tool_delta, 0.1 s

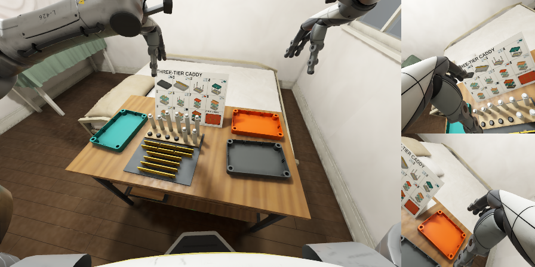R 307 189 468, 0 100 0, -3 0 100, 104, tips 9 -10 133, 25 112 135, 7 113 135, -11 113 131. L -140 207 492, 0 100 0, 3 0 -100, 104, tips 9 10 133, 25 -112 135, 6 -113 135, -11 -113 131. Base. Head -2 49. Camera 631, 0 75 66, 100 0 0

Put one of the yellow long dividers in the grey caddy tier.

R502501500500500500500 L498499501500500500500 B496462525
